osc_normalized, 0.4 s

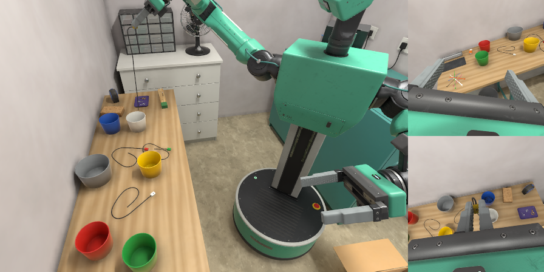R 404 -614 492, 51 -57 -65, -74 -67 1, 11. L 641 90 323, 53 -80 -27, -83 -42 -38, 110. Camera 974 48 693, -64 -42 -65, -55 83 0

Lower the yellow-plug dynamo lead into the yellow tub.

[-0.003, 0.000, -0.001, 0.000, 0.000, 0.000, 0.99, 0.000, -0.001, 0.000, 0.000, 0.000, 0.000, -1.00]
